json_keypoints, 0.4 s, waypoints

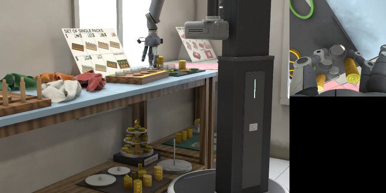R 736 19 46, 0 0 -100, 98 -21 0, 62, tips 0 -44 176, 30 125 157, 0 42 178, -30 125 157. Base. Camera -1518 1248 277, 87 -45 -17, -46 -89 -1
{"arm": {"points": [735.9, 18.4, 166.1, 695.3, 27.3, 46.2, 776.0, 10.3, 46.0], "thumb": [0.0, -44.3, 176.3], "index": [30.3, 124.5, 157.0], "middle": [0.0, 41.5, 178.1], "ring": [-30.3, 124.5, 157.0]}, "base": [0.0, 0.0, 0.000]}

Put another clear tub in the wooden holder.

{"arm": {"points": [736.0, 18.5, 164.5, 704.0, 25.7, 44.5, 768.2, 12.2, 44.5], "thumb": [0.0, -34.9, 176.3], "index": [30.3, 124.2, 156.8], "middle": [0.0, 33.0, 178.2], "ring": [-30.3, 124.2, 156.8]}, "base": [-0.1, 0.0, 0.000]}
